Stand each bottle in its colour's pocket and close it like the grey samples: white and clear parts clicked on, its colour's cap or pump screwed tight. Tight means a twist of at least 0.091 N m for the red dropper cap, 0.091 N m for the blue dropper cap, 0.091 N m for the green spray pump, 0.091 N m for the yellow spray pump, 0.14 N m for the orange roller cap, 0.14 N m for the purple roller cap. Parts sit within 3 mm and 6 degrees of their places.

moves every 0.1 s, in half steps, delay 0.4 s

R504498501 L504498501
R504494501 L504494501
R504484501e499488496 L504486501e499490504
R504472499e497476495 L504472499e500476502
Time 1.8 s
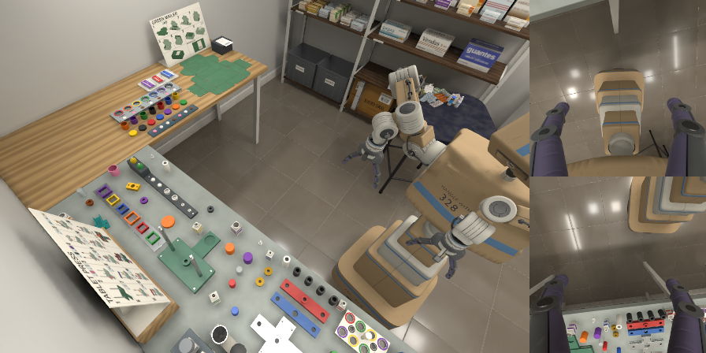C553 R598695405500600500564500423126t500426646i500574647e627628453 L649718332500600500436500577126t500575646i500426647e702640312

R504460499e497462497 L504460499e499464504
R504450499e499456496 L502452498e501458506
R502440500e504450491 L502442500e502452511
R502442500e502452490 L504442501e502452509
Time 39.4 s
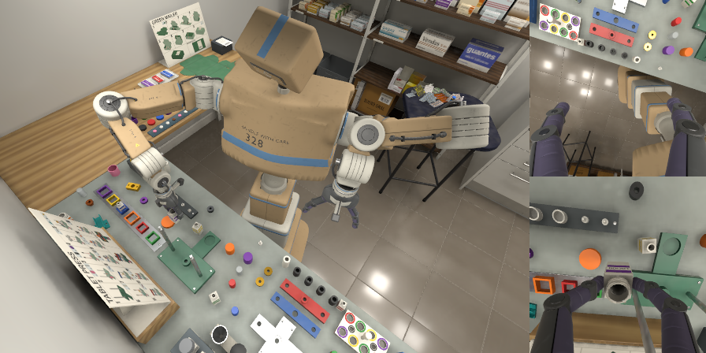C553 R420732381500600500581500441031t500476646i500524646e390636416 L555671345500600500406500534126t500575646i500426647e608592358

B503449464
B503459470
B502475481
hold
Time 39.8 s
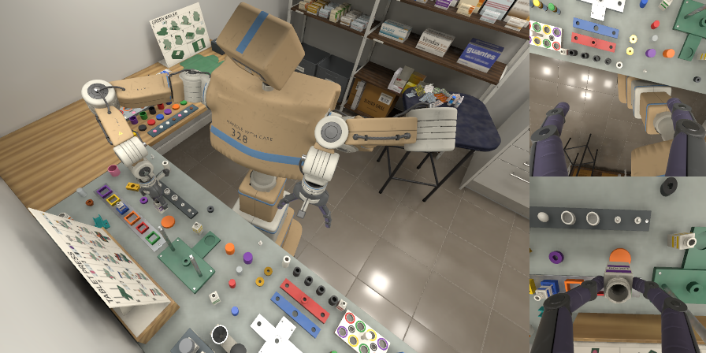C553 R400732394500600500576500435031t500476646i500524646e373636433 L531671347500600500409500541126t500575646i500426647e584591356

hold
hold
hold
hold
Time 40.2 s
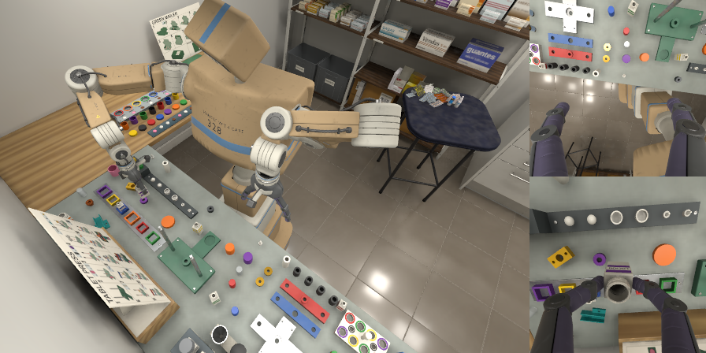C553 R380732410500600500570499428031t500476646i500524646e358636449 L506671353501600500413501549126t500575646i500426647e563592355

hold
hold
hold
R475498511
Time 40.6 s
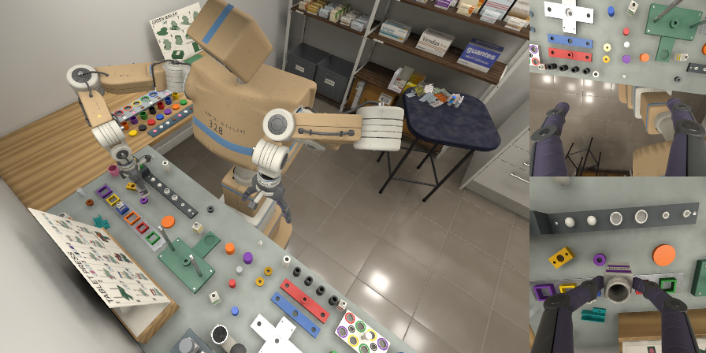C553 R381731409500600500570500428031t500476646i500524646e357636450 L508671352500600500413500549126t500575646i500426647e562592355

R442500522496498499500
R407498531492496498500
R386496535490494500500
R375500536489494502500
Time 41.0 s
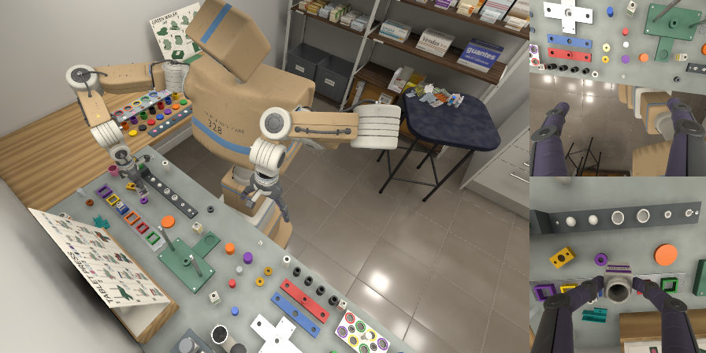C553 R381732410500600500570500428031t500476646i500524646e357636450 L507671352500600500413500549126t500575646i500426647e562592355

R377510539487494501500e493508570
R381522540487494501500e496516556
R382532542487492501500e500526539
R393546542489494502500e498536520
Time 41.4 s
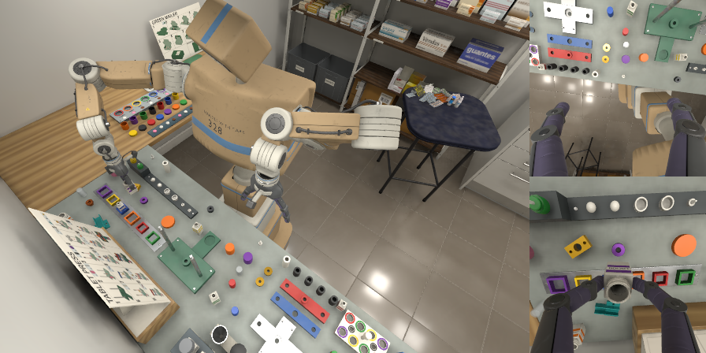C553 R364732415501600496571496430031t500476646i500524646e354637464 L507671352500600500413500549126t500575646i500426647e562592355

R406554537489494502500e498532498
R437556525493496503500e499534484
R464550513495498503500e502528480
R491528502
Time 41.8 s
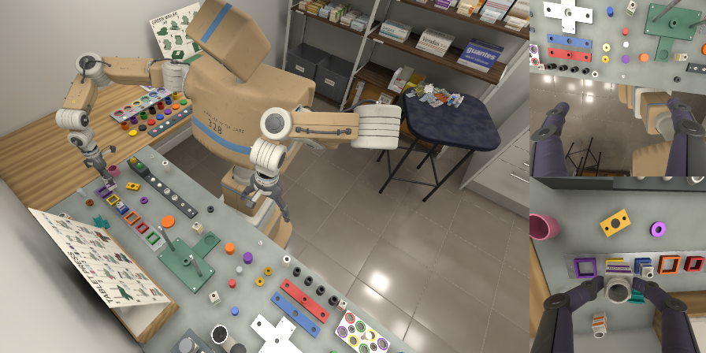C553 R339737423502599487575490434031t500477646i500524646e353641477 L507671352500600500413500549126t500575646i500426647e562592355

R502508500498500502500
hold
hold
hold
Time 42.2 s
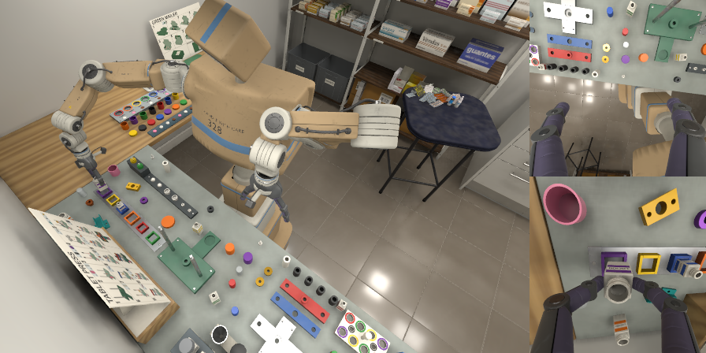C553 R324748429502598483576487437031t500476646i500524646e353647476 L507671352500600500413500549126t500575646i500426647e562592355

hold
R504494499
R505494497
hold
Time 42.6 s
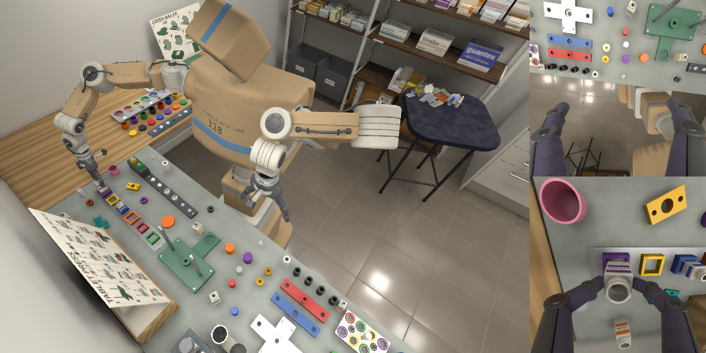C553 R324749429502598482576487437031t500476646i500524646e353648476 L507671352500600500413500549126t500575646i500426647e562592355

hold
hold
R502498502
R502504502500498500500
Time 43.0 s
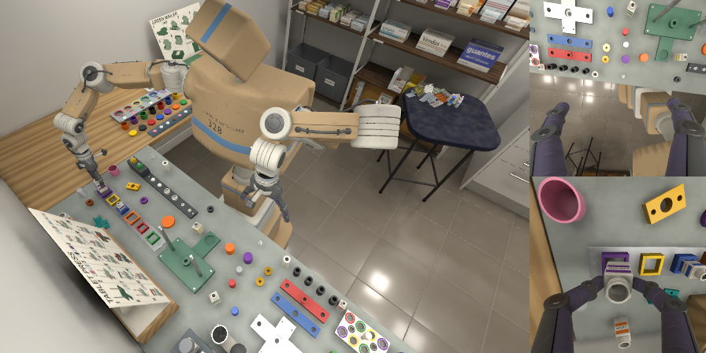C553 R324749428502598482576487437031t500476646i500524646e353648476 L507671352500600500413500549126t500575646i500426647e562592355

R502508502
R502508500
R502506500
R502502502
R503500507
R501500504506500501500
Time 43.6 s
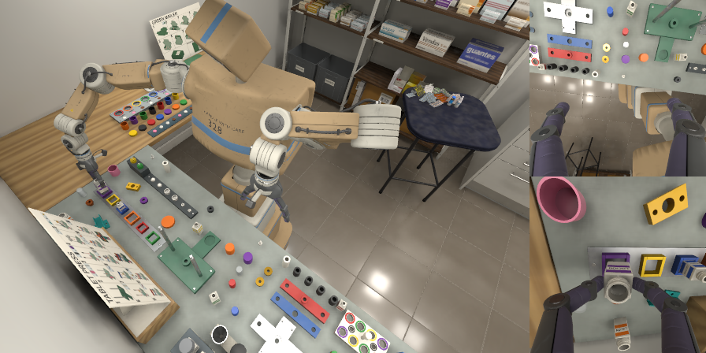C553 R324751428502598482577487438031t500476646i500524646e353648475 L507671352500600500413500549126t500575646i500426647e562592355

R502502498512500503500e502510470
R504504491516500501500
R504506491518500502500i500485495
R504506493518500502500
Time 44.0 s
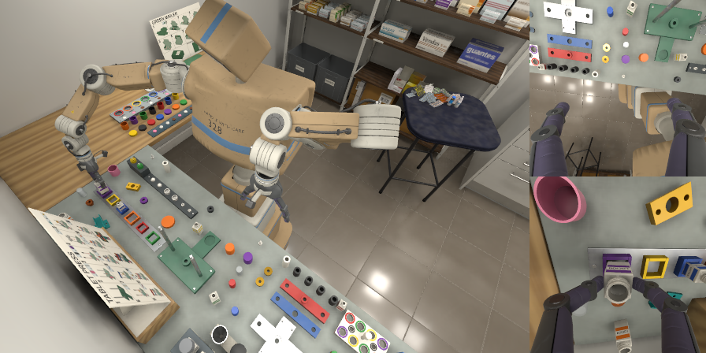C553 R323752429502598482577487438031t500476646i500524646e353649474 L507671352500600500413500549126t500575646i500426647e562592355

R506506493516500503500
R505506495512500503500
R503508497
R502506498
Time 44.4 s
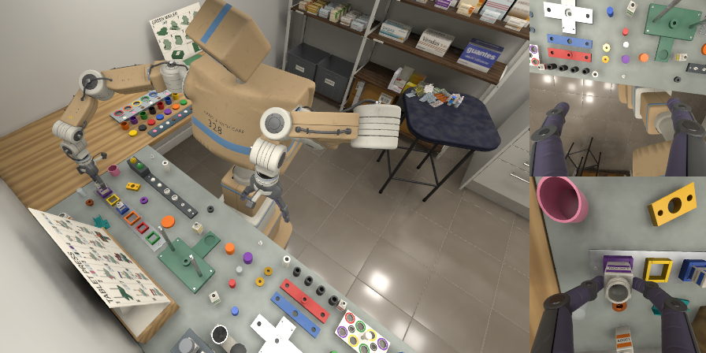C553 R323754428501600491577493437031t500477646i500524646e353651467 L507671352500600500413500549126t500575646i500426647e562592355

R504502501
hold
hold
Rt500508498i500487496
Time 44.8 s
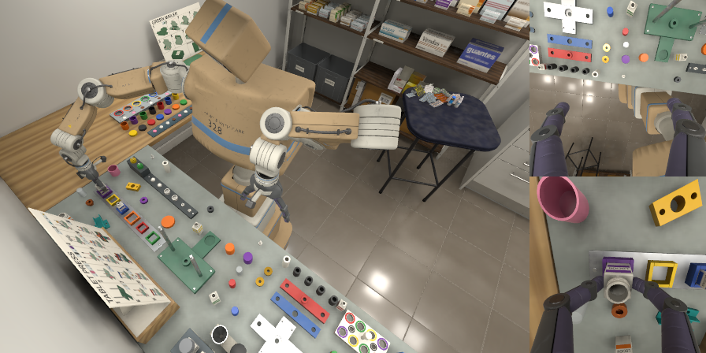C553 R323756427500600500577500436031t500476646i500523646e355653459 L507671352500600500413500549126t500575646i500426647e562592355

R504494501t500503499i500495498
Rt500499500i500501500
R502490502t500497500i500503500
R503468503t500496500i500504500
R506446501t500496500i500504500
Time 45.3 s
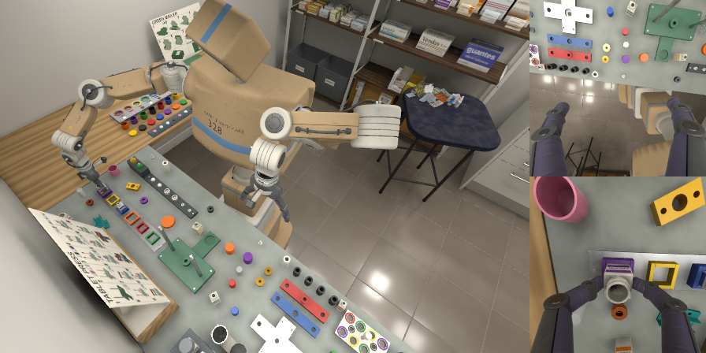C553 R323757426500600500577500436031t500476646i500523646e355653459 L507671352500600500413500549126t500575646i500426647e562592355

R513442497500496500500
R526452491500492500500t500498500i500503500
R558464478500482500500t500498500
R590472464500470500500
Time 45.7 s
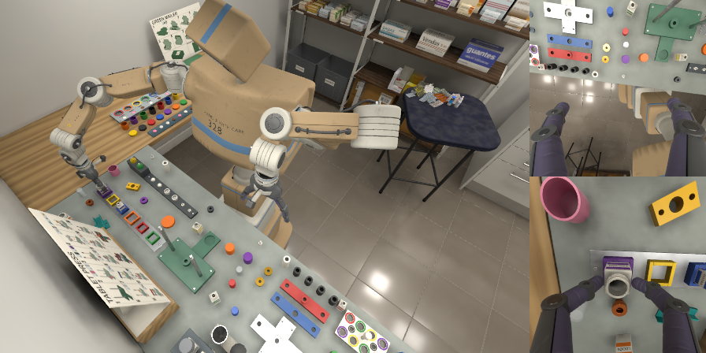C553 R324751427500600500577500436039t500472646i500527646e354650461 L507671352500600500413500549126t500575646i500426647e562592355

R610482454502460500500
R620486448502454498500
R620492446500450498500e509492449
R622496449500446498500e515494440
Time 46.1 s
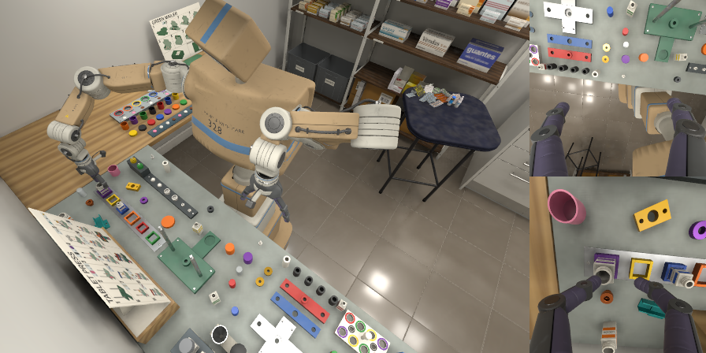C553 R331745423500600499582500443044t500470646i500530646e353646464 L507671352500600500413500549126t500575646i500426647e562592355

R626500450500444498500e520498427
R623500451500442498500e527500422
R623498451498440500500e534498419
R623494453498440500500
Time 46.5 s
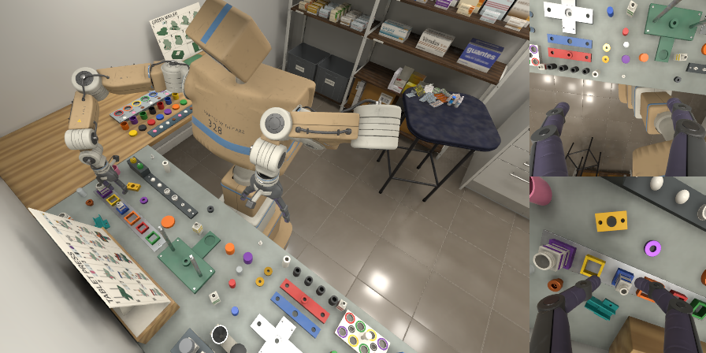C553 R355743412500600500597500474045t500469646i500530646e354644459 L507671352500600500413500549126t500575646i500426647e562592355

R623494453500440498500
R625496453500440498500
R623494453500442498500
R622494455500444500500
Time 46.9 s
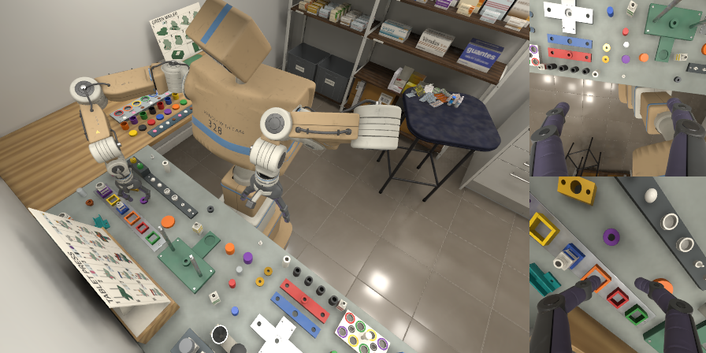C553 R379743402499600500599501515045t500469646i500530646e359643444 L507671352500600500413500549126t500575646i500426647e562592355

R622496455500446500500e589502419
R622498455498450500500e598498425
R618502456498454498500
R614504457498458498500
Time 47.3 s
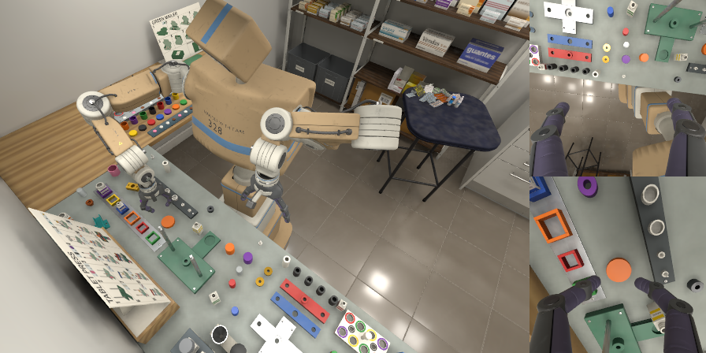C553 R404742392500600500584500554045t500469646i500530646e371644426 L507671352500600500413500549126t500575646i500426647e562592355

R588516470500470500500
R556516479498482500500
R526512491498492500500
hold
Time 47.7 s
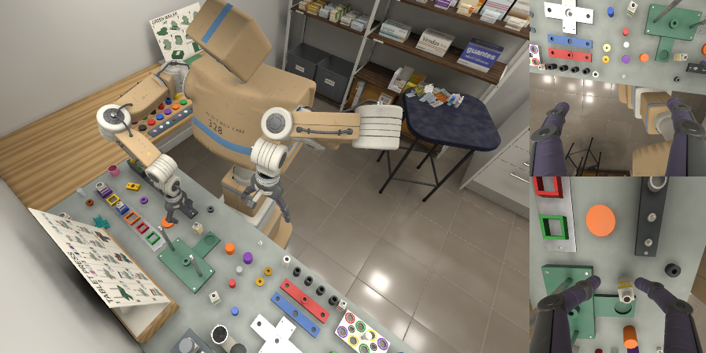C553 R429743382500600500560500580045t500469646i500530646e390643411 L507671352500600500413500549126t500575646i500426647e562591355

hold
hold
hold
hold
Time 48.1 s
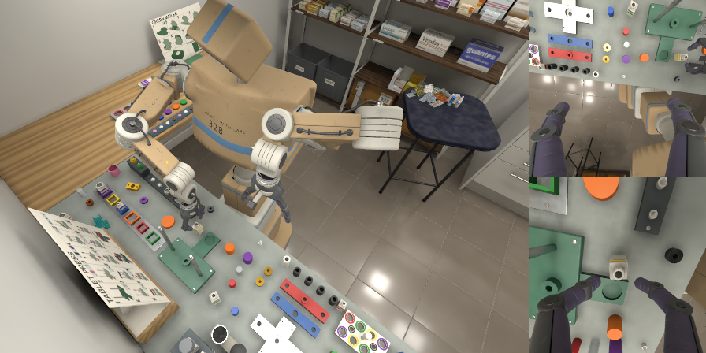C553 R440746378500600500551500586045t500469646i500530646e403647405 L507671352500600500413500549126t500575646i500426647e562592355

hold
R495498505
hold
hold
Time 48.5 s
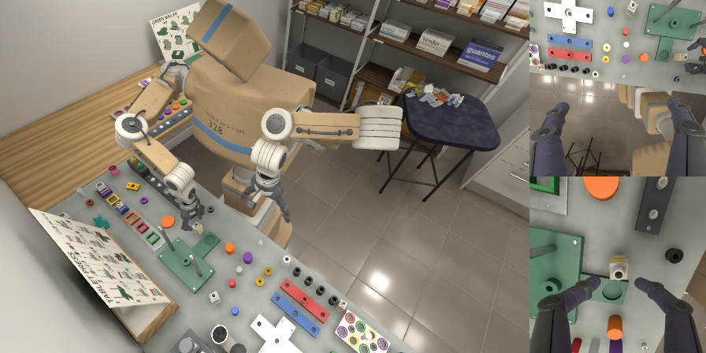C553 R439746378500600500551500586045t500469646i500530646e403647405 L507671352500600500413500549126t500575646i500426647e562592355

hold
R499520506500496500500
R498542508500494500500
R498552508500494500500
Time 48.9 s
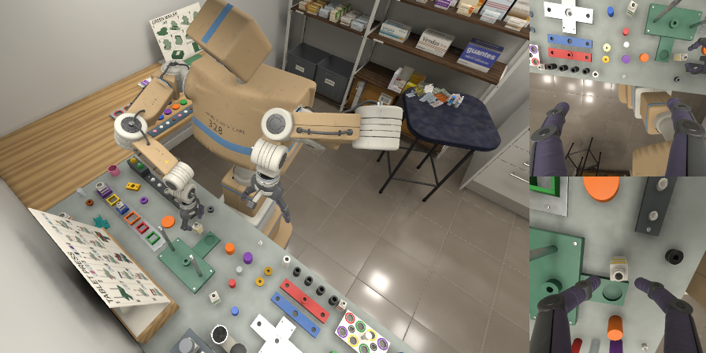C553 R439746378500600500551500586045t500469646i500530646e403647405 L507671352500600500413500549126t500575646i500426647e562592355

R499544504t500505500i500496500
R500526502
R502510502i500496500
R499500504t500505500i500496500
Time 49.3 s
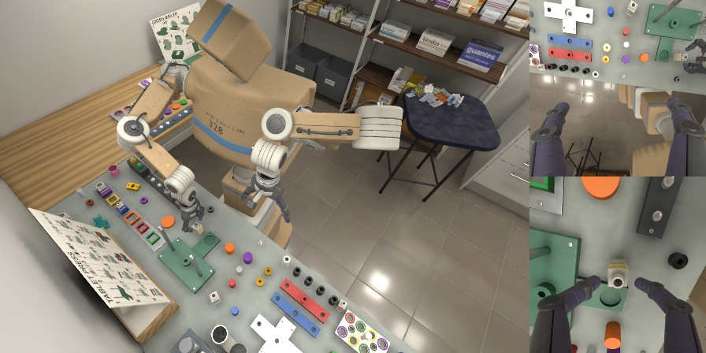C553 R439753379500600500548500588045t500469646i500530646e404652405 L507671352500600500413500549126t500575646i500426647e562592355

R499498504t500505500i500496500
Ri500496500
Rt500505500i500496500
Rt500505500i500496500
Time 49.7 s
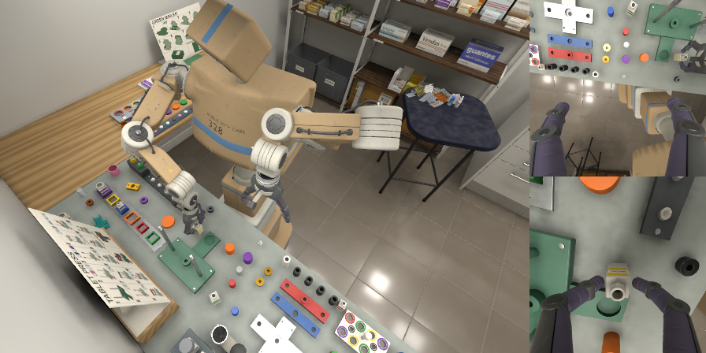C553 R439757378500600500548500588036t500474646i500527646e405654405 L507671352500600500413500549126t500575646i500426647e562592355

Rt500501500i500498500
Rt500504498i500493498
R499494504t500507497i500487496
R497470503t500509496i500485495
R491442504t500510497i500485495
R467422511
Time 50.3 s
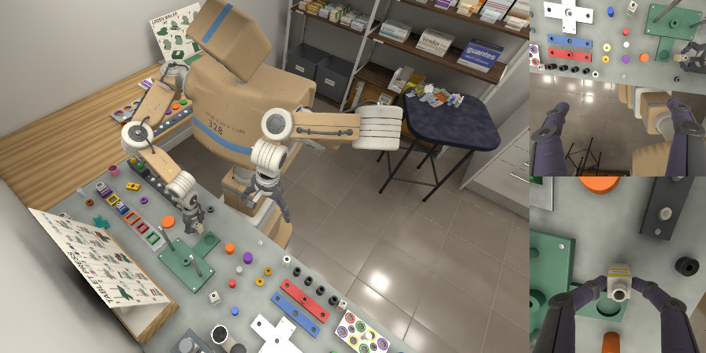C553 R439757379500600500548500588028t500479646i500523647e405655405 L507671352500600500413500549126t500575646i500426647e562592355

R442416522
R416422531498504500500e412436538
R396434537496506499500e400444556
R386450543494508499500e396456572
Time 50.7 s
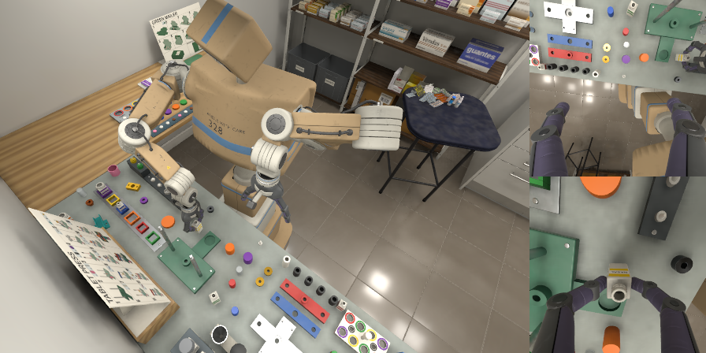C553 R438751379500600500548500588025t500480645i500522646e403651405 L507671352500600500413500549126t500575646i500426647e562592355

R384462544494508499500e405464580
R383474546492508498500
R381480548492510498500
R381488550492510500500
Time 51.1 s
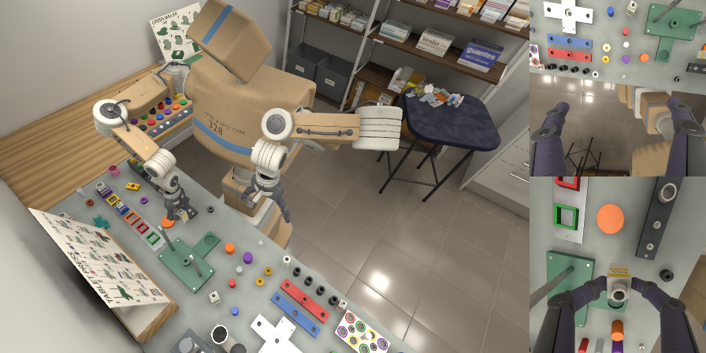C553 R423736384500600498550502587025t500480646i500522646e386638413 L507671352500600500413500549126t500575646i500426647e562592355

R383494550492510500500
R383500550492510498500
R383504550492508498500
R385512547492508498500
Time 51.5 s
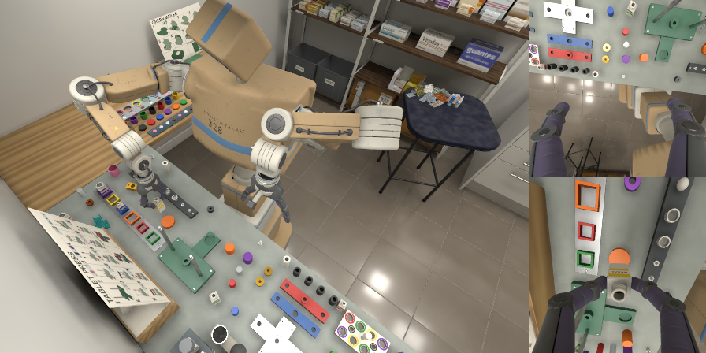C553 R399730393501600492555506583025t500480646i500522646e367633432 L507671352500600500413500549126t500575646i500426647e562592355

R383516546494508499500
R383524546496506501500
R390532544496504501500
R399544539
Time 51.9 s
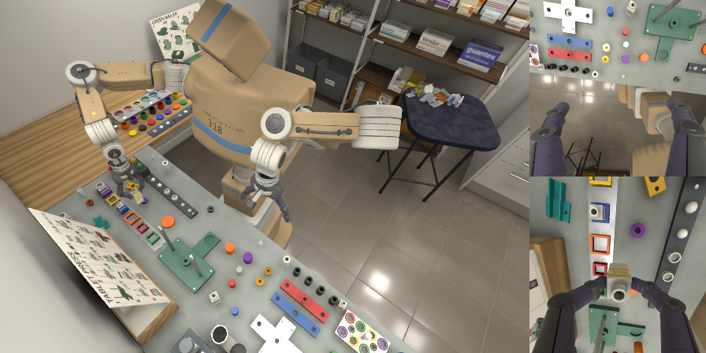C553 R374731403502599486560510579025t500480646i500522646e355635456 L507671352500600500413500549126t500575646i500426647e562592355

R411554534e501540506
R442556522
R470550514
R493526503
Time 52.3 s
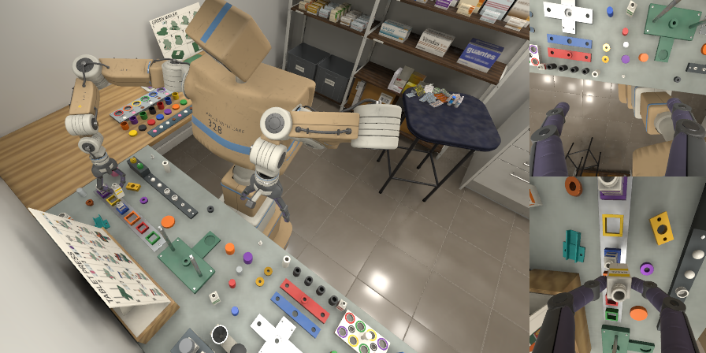C553 R351736412502598482564512576025t500480646i500522646e353639471 L507671352500600500413500549126t500575646i500426647e562592355

R502508500
hold
hold
hold
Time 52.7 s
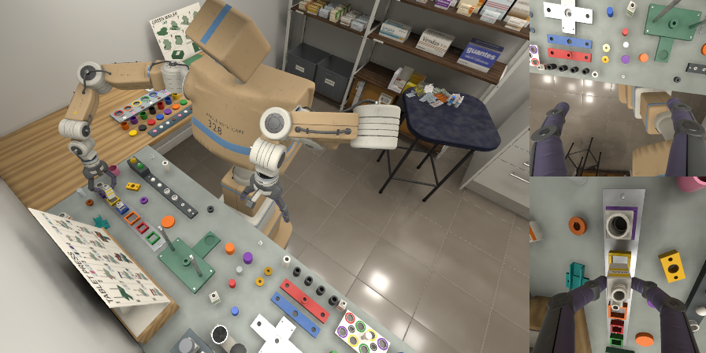C553 R337747417502598482564512576025t500480646i500522646e353646472 L507671352500600500413500549126t500575646i500426647e562592355

hold
R504496499
R506496499
R506496499
hold
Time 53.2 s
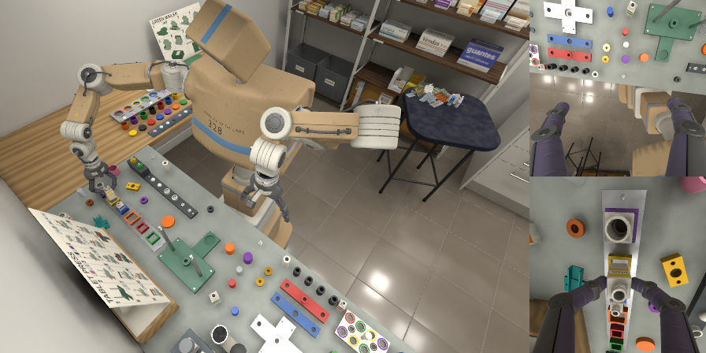C553 R337749417502598482564513576025t500480646i500522646e353647471 L507671352500600500413500549126t500575646i500426647e562592355

hold
hold
R502502500
R502506498
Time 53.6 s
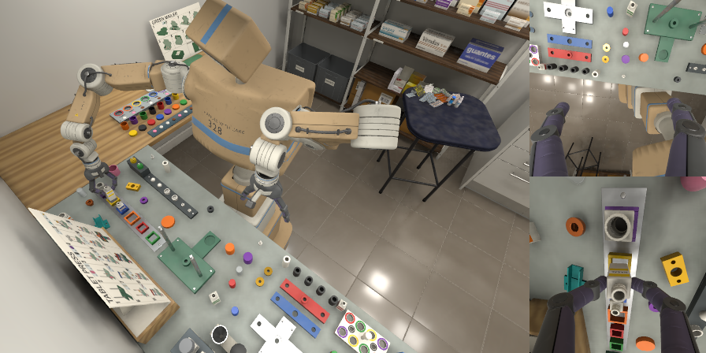C553 R337749417502598482564513576025t500480646i500522646e353647471 L507671352500600500413500549126t500575646i500426647e562592355

R502508498
R502508500
R502506500
R502504502
R503502507
R503502507504498501500
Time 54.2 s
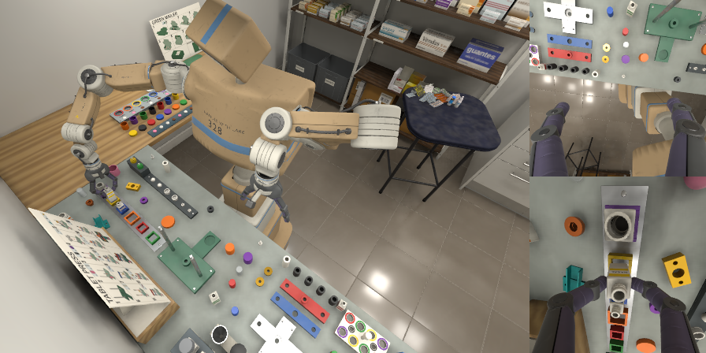C553 R337751416502598482564513576025t500480646i500522646e353648470 L507671352500600500413500549126t500575646i500426647e562592355

R504502499510500500500
R504502493516500501500
R504504491518500502500
R504506493518500502500
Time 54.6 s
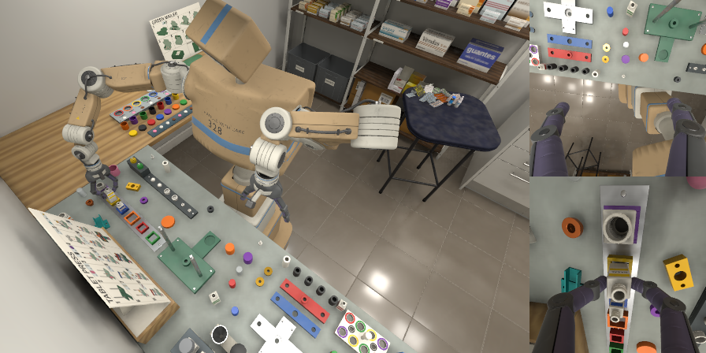C553 R337752417502598482564513576025t500480646i500522646e353649470 L507671352500600500413500549126t500575646i500426647e562592355

R504506493516500501500
R506506493514500503500
R505506497
R504508501
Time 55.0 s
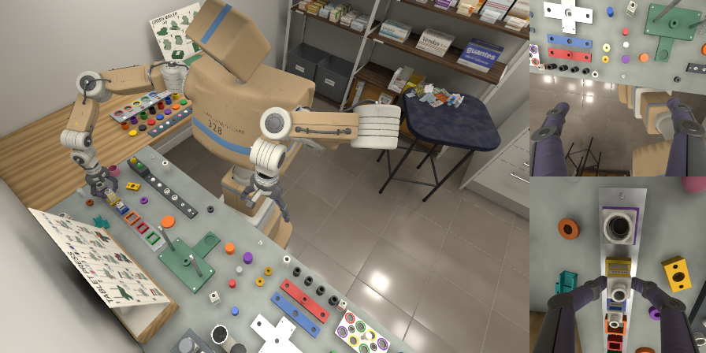C553 R337754416501600492564505577025t500480646i500522646e354650459 L507671352500600500413500549126t500575646i500426647e562592355

hold
hold
hold
R504498499t500507498i500489497
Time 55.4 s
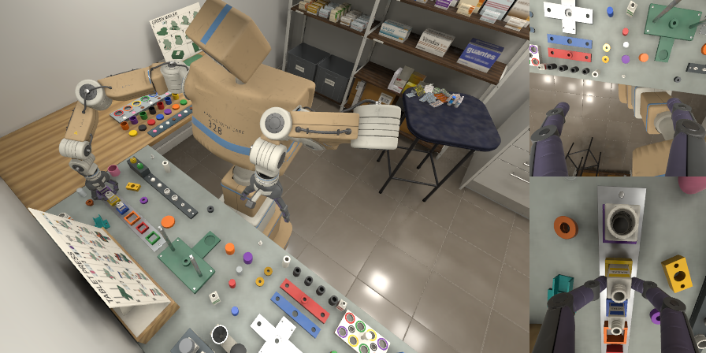C553 R337756415500600500564500577025t500480646i500522646e356651454 L507671352500600500413500549126t500575646i500426647e562592356

R504496499t500502499i500496499
Rt500499500i500501500
R502492500t500497500i500503500
R502468500t500495500i500504500
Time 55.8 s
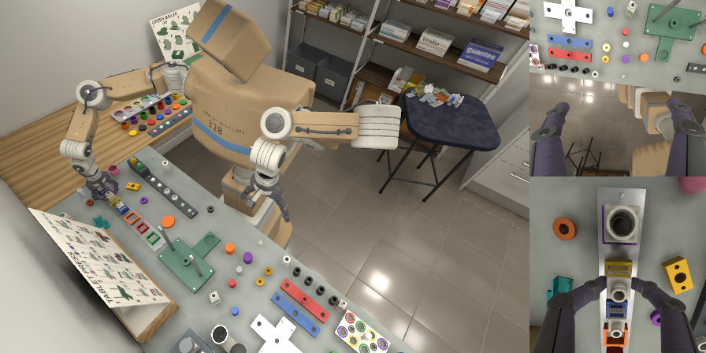C553 R337756415500600500564500577025t500480646i500522646e356651454 L507671352500600500413500549126t500575646i500426647e562592355

R504442501
R512438503t500496500i500501500
R526452504i500501500
R561468503t500498500
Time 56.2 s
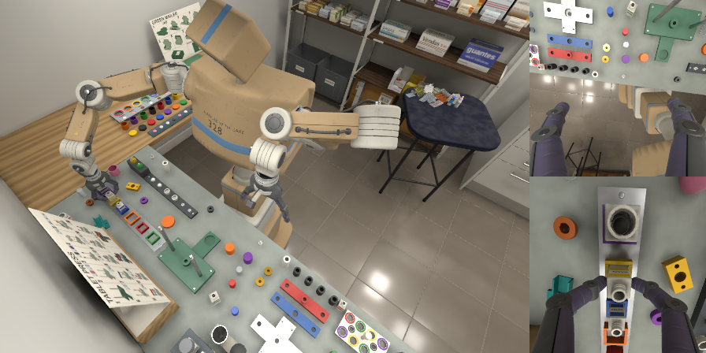C553 R337755415500600500564500577030t500478646i500524646e356651454 L507671352500600500413500549126t500575646i500426647e562592355

R596480502
R624488504
R636490503e503494484
R638488506
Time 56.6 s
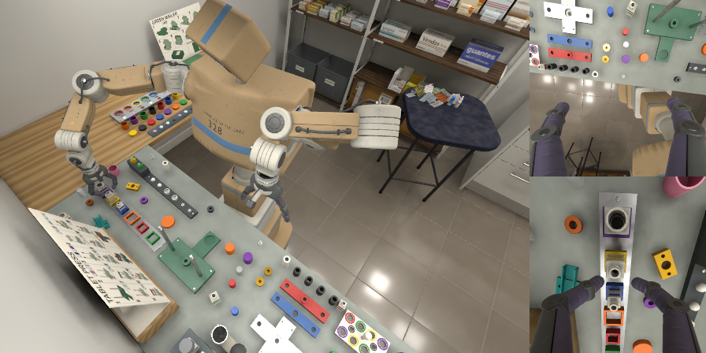C553 R340745415500600500564500577036t500473646i500526646e355645458 L507671352500600500413500549126t500575646i500426647e562592355

R640486508
R641500510500502498500
R635516511
R630538512
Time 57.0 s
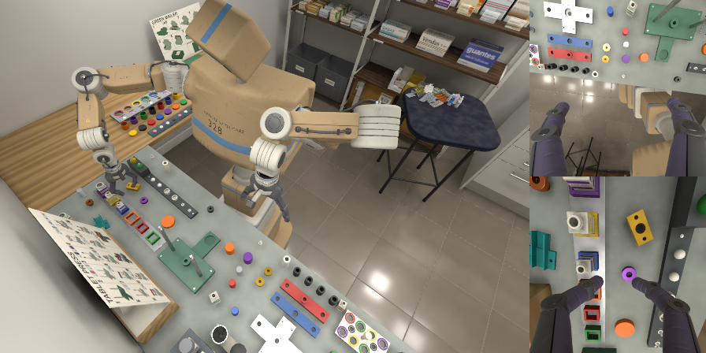C553 R365743415499600500564501577038t500473646i500527646e354643459 L507671352500600500413500549126t500575646i500426647e562592355

R612554510e549554415
R580558507e542552438
R546552506
R518532504
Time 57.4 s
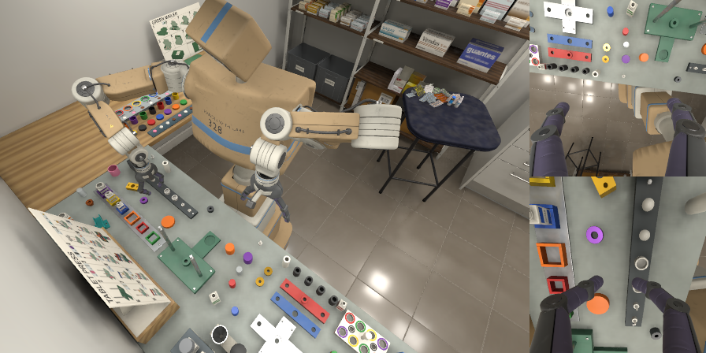C553 R393744417499600500564501577038t500473646i500527646e358646448 L507671352500600500413500549126t500575646i500426647e562591355

hold
hold
hold
hold
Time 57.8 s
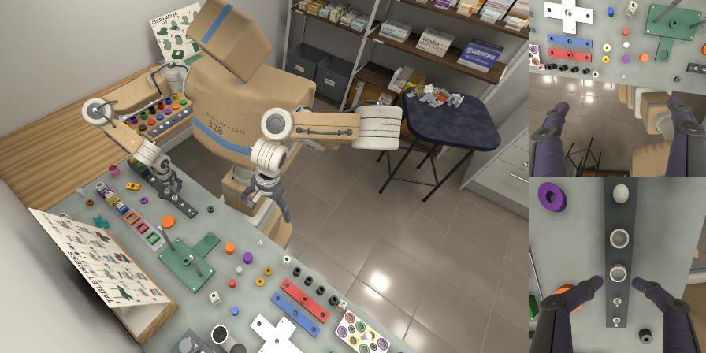C553 R407756418500600500564500576038t500473646i500527646e366656435 L507671352500600500413500549126t500575646i500426647e562592355

hold
hold
R500498502
hold
hold
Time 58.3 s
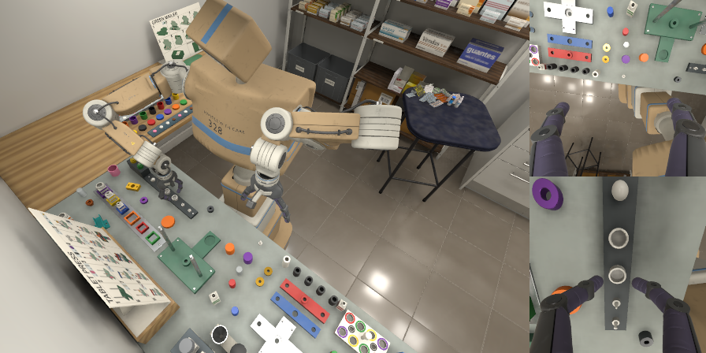C553 R407757418500600500564500577038t500473646i500527646e366658435 L507671352500600500413500549126t500575646i500426647e562592355

hold
R500516502
R499530504t500504500i500496500
R501526504
R502510502t500504500
Rt500504500i500496500
Rt500504500i500496500
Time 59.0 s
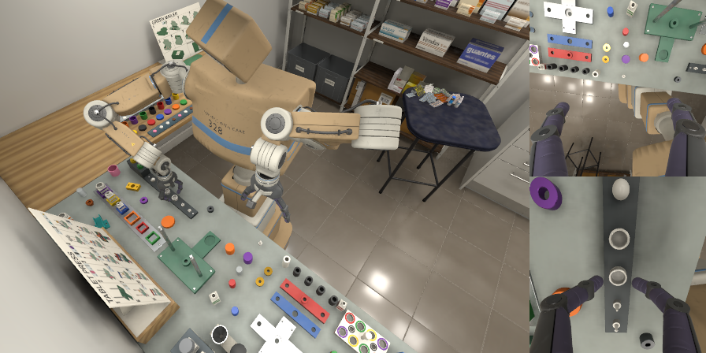C553 R407760418500600500564500576037t500473646i500526646e366660436 L507671352500600500413500549126t500575646i500426647e562592355

Rt500504500i500496500
Rt500504500i500496500
Rt500502499i500497499
R500492502t500505498i500492497
